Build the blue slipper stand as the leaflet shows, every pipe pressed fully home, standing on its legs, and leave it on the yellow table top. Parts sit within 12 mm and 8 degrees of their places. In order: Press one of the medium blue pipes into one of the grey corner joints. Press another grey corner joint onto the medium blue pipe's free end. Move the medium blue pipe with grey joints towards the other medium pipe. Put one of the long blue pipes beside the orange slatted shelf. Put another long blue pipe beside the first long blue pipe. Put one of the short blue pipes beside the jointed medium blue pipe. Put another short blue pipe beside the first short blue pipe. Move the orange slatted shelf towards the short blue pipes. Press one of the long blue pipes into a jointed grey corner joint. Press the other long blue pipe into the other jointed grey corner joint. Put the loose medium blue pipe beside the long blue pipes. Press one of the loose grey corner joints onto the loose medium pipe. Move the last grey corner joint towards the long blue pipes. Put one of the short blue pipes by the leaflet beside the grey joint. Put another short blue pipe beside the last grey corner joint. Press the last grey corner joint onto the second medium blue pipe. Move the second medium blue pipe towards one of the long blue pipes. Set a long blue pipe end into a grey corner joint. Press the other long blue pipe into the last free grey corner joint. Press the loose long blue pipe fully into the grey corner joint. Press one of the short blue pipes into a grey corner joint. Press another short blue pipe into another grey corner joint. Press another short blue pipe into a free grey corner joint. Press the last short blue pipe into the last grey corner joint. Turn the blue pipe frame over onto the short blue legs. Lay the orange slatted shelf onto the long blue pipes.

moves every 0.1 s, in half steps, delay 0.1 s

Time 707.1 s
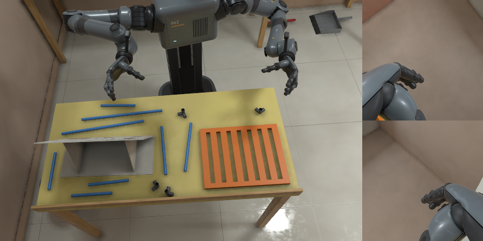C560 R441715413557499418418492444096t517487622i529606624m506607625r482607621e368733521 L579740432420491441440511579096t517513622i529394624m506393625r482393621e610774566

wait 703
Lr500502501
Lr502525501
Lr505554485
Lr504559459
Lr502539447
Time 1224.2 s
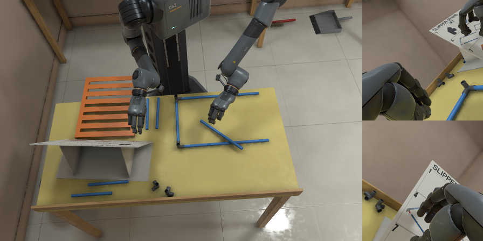C560 R441784407491582444487443419035t517521624i526572625m506572625r487540567e425776539 L518790418469582452546557568000t517459622i524449625m506449623r487459560e581697502

L493502505501502501500t502487496i499508497m500505498r500499498
L484504509503506503500t501497499i500504499m500501500
L473506516504512504500t500502500i500501500m500498501r500499498
L463508523507516507500m500499501r500501500
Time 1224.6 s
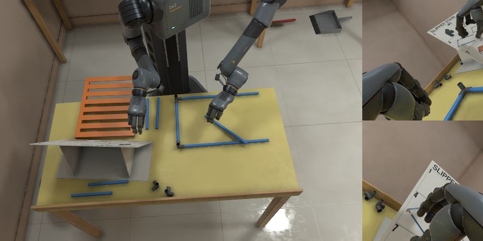C560 R441784407491582444487443419035t517521624i526572625m506572625r487540567e425776539 L515791420465582455549557567000t516459622i524448625m506450623r486457558e581699502

L456510531509518508500r500501502
L447512538509522508500
L442512544512524508500t501498500r500500502e515540508
L439510550512526508500i500502499e519540514
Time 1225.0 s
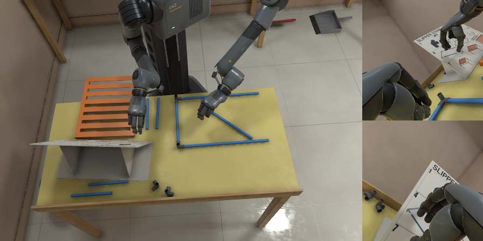C560 R441784407491582444487443419035t517521624i526572625m506572625r487540567e425776539 L503793428455583468556555563000t516460622i524448625m506449624r487458560e583705503

L441508554510528506500r500500501e518544513
Re499502499 L442506556510528504500t501498500e516548515
L445504556510526501500e515550516
L451504555510524498500e517558523
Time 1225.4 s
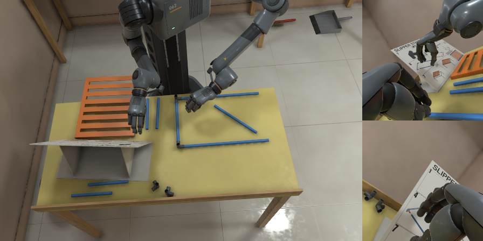C560 R442784407491582444488443419035t517521624i526572625m506572625r487540567e424777539 L490794441448584484566552554000t516460623i524448625m506449624r487458560e587714506

L458502551507520495500e516556525
L466502544504514493500e511554523
L472498534501510490500t501498499e510556528
L482494524497504489500e509552529
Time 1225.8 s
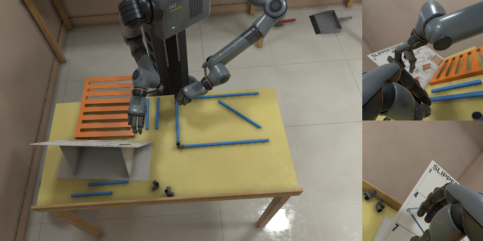C560 R441784408491582444487443419035t517521624i526572625m506572625r487540567e424776539 L483795450452587493575546548000t517460623i524448625m506449624r487458560e590727512

L490492515494498486500e507550531
L496488504491490486500e508552534
L505482494487482488500e505552537
L512478487485478490500e504550538
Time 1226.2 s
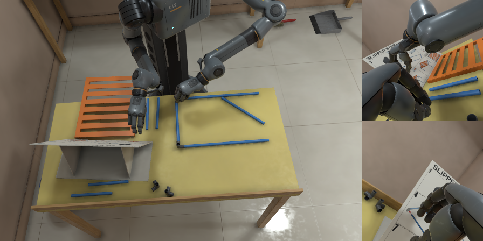C560 R441784408491582444487443419035t517521624i526572625m506572625r487540567e424776539 L483792451461591484576541551000t517460623i524448625m506449624r487458560e591738519

L520474480484474491500e502548540
L526472477484470494500e499546540
L531468474483468495500e498540538
L534464477480468498500e498536536
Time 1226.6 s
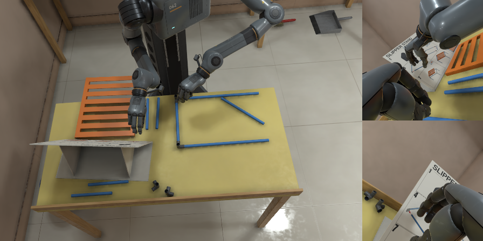C560 R442784407491582444487443419035t517521624i526572625m506572625r487540567e425776539 L488786445472590466566544561000t517460623i524448625m506449624r487458560e591747527

L536464478482468500500e498534536
L536464481483470501500e496530531
L533466484483472501500e496526529
L532470488485476502500e496522526
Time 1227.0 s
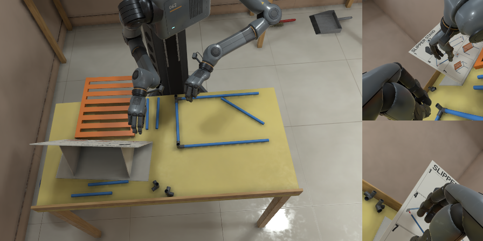C560 R441784408491582444487443419035t517521624i526572625m506572625r487540567e424776539 L497778440481584449551553568000t517460623i524448625m506449624r487458560e591753534

L526474491486480504500e497518521
L521478495490484502500e497514516
L515484495493488502500e496508510
L508492497496494502500
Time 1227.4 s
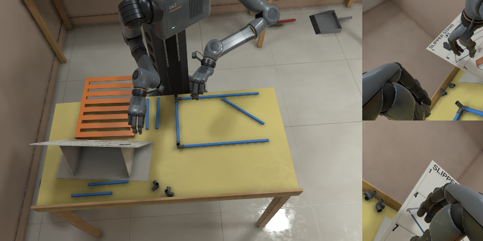C560 R442784408491582444487443419035t517521624i526572625m506572625r487540567e425776539 L502772439486580441541559570000t517460623i524448625m506449624r487458560e590756538

L503498500
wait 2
L500500500
R500498500 L501500499
R501490496500502500500e492506491 L510504498500496500500
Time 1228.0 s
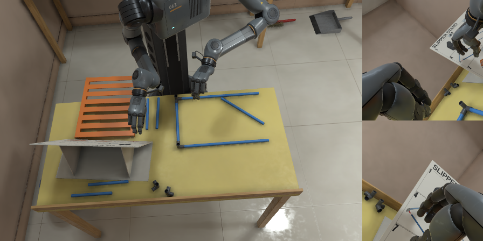C560 R441784408491582444487443419035t517521624i526572625m506572625r487540567e425776539 L502772438486579440540559570000t517460623i524448625m506449624r487458560e590756538

R501476490499504501500e483510477 L521508495503492500500
R502454480497506500500e466514454 L538514488507486501500
R503432470496510502500e453516426 L556520483509480502500
R504416463496514502500e450518399 L568528478511476502500
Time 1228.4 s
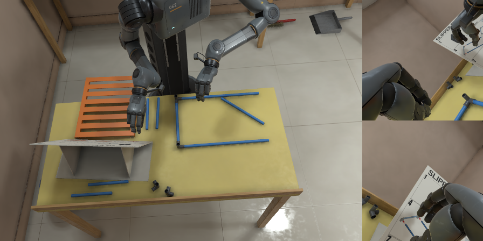C560 R442775403488581443484441421035t517521624i526572625m506572625r487540567e418779529 L510775436491581443532557576000t517460623i524448625m506449624r487458560e591756540

R505404459494514500500e479524385 L569532476516474501500
R505400459493514502500e516526383 L564536477520476502500
R505400459495516503500e549526382 L556536480523478502500
R505400459495516503500e561516378 L546538485527480500500
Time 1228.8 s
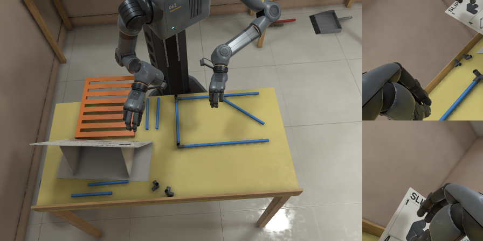C560 R442753394481578441476438426035t517521624i526572625m506572625r487540567e420784504 L524783432499589454517546587000t517460623i524448625m506449624r487458560e592754540

R505402456495516503500e554502374 L537538485530484500500
R503404454495516503500e547486373 L535540485531486501500
R506412452494518500500e544474379 L533538484530486503500
R512430444496520502500 L535538485528484501500
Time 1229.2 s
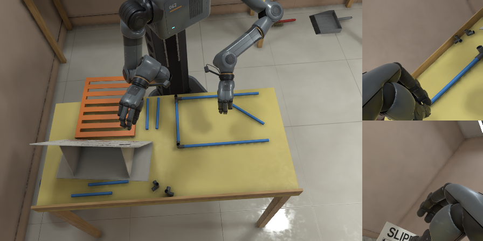C560 R443733385472576441468435432035t517521624i526572625m506572625r487540567e431781477 L532792429502597475506525597000t517460623i524448625m506449624r487458560e592750533

R519448434496524502500 L537538485530484500500
R525470423499530501500 L533534487527486500500
R532488413499534501500 L526528489523490502500
R535498410499536501500 L519522493516492501500
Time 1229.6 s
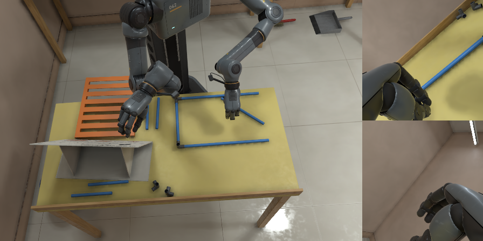C560 R447725369459575448454433441035t517521624i526572625m506572625r487540567e442772457 L539800427503600495496505600000t517460623i524448625m506449624r487458560e591747527

R536500409500536500500 L512512495510494501500
R534502407500536500500 L505506497506498500500
R535504410500536500500
R531518423501532496500
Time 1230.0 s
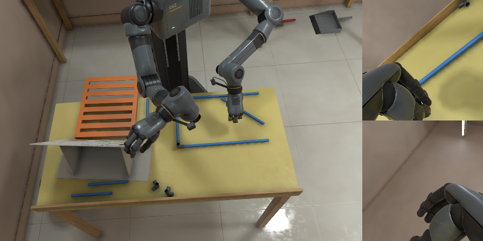C560 R454725349445574462439433457035t517521624i526572625m506572625r487540567e456756443 L541802427503600500494500600000t517460623i524448625m506449624r487458560e590747525

R525532439502528491500
R515556465506522484500
R508578491507518477500
R503598508508514473500
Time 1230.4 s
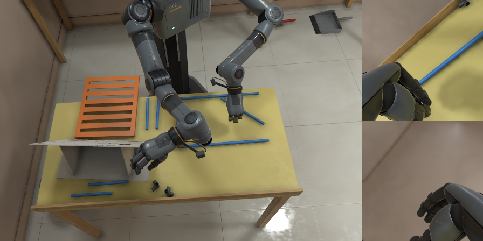C560 R457736341448581475425442467035t517521624i526572625m506572625r487540567e465744438 L541802427503600500494500600000t517460623i524448625m506449624r487458560e590747526

R498602517510512471500
R497606521511512470500
R497606521511512470500
R497606521511514470500
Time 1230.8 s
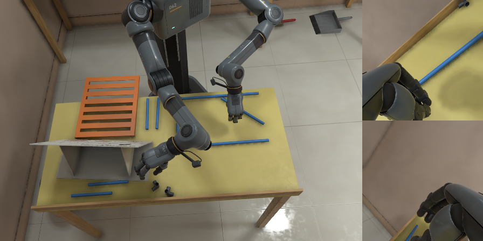C560 R458759346465593485412462471035t517521624i526572625m506572625r487540567e467749441 L541802427503600500494500600000t517460623i524448625m506449624r487458560e590747525

R497604521511514470500
R497604521510514468500
R495604520510512468500
R497594519508512473500
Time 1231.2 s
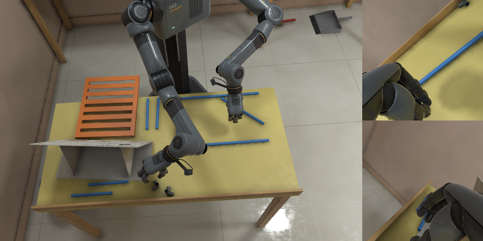C560 R458782350487599495403486478035t517521624i526572625m506572625r487540567e467754445 L541802427503600500494500600000t517460623i524448625m506449624r487458560e590747526

R497580516509510478500
R499556513506506484500
R500534508504504490500
R500516503
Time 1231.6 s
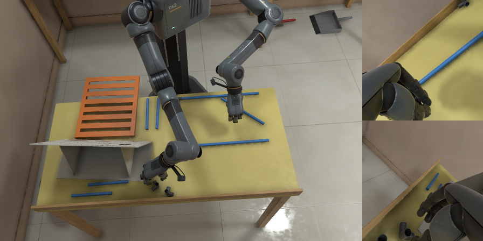C560 R458795353499600500401499483035t517521624i526572625m506572625r487540567e466756446 L541802427503600500494500600000t517460623i524448625m506449624r487458560e590747526

R499504501
hold
hold
L500500506500504500500
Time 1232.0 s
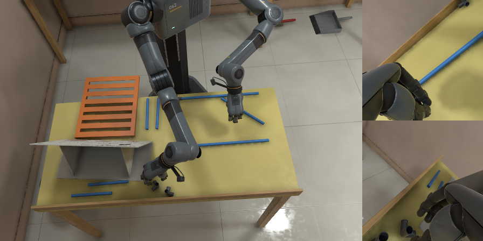C560 R458796353500600500401500484035t517521624i526572625m506572625r487540567e466756446 L541802427503600500494500600000t517460623i524448625m506449624r487458560e590747526

L502500510500508500500t500502500i500497500m500496500r500501502
L505498518500514500500t500510501i501491501m500488501r500501504
L507498525499522501500t500515501i502484500m500483500r500501505
L512498532500528503500t500514501i502484501r500501504
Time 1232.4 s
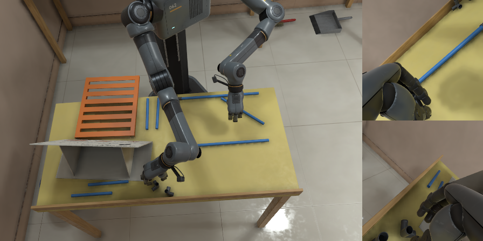C560 R457796353500600500401500484035t517521624i526572625m506572625r487540567e466756446 L542802430503600499505501600012t517468623i525440625m506438625r487460564e593745529

L511500536501532501500i501490499m500492500
L511498536501534501500r500500501e530464529
L511498536501534501500e529462528
L512496535500532503500e526462525
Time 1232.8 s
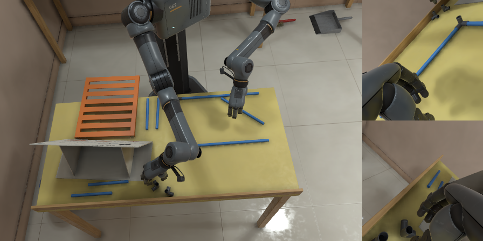C560 R458796353500600500401500484035t517521624i526572625m506572625r487540567e466756446 L544801438502600499529500596029t517476624i526430624m506430625r487460566e599739536

L512498538500532503500
L513498536501532501500
L512498535501532501500
L510498531501530501500
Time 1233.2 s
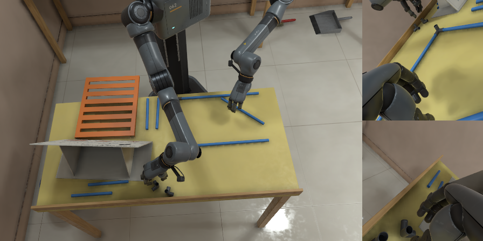C560 R458796353500600500401500484035t517521624i526572625m506572625r487540567e466756446 L547801446501600499551500586029t517476624i526430624m506430625r487460566e604730541

L507498528501526501500
L507498519501518501500
L504500514501510501500
hold
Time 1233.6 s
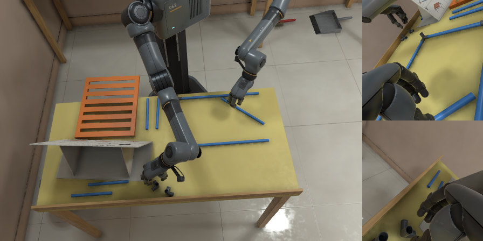C560 R458796353500600500401500484035t517521624i526572625m506572625r487540567e466756446 L548801450500600499563500578029t517476624i526430624m506430625r487460566e606725543

L500500503500502500500
hold
hold
R499504499 L500504500
